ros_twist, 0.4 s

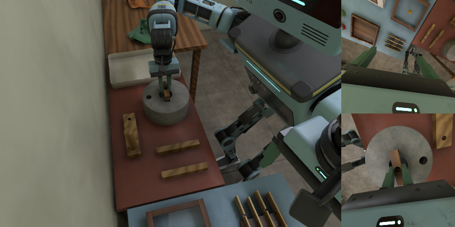R 444 -212 121, 5 20 -98, 98 -21 1, 19. L 473 350 425, 0 0 -100, 0 -100 0, 110. Base. Camera 679 363 751, -25 -56 -79, -91 42 -1

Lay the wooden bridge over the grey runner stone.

right_twist: {linear: {x: 0.000, y: 0.000, z: -0.015}, angular: {x: 0.00, y: 0.00, z: 0.00}}
right_gripper: {position: 0.000}
left_twist: {linear: {x: 0.000, y: 0.000, z: 0.000}, angular: {x: 0.00, y: 0.00, z: 0.00}}
left_gripper: {position: 0.110}
cmd_vel: {linear: {x: 0.000, y: 0.000}, angular: {z: 0.000}}
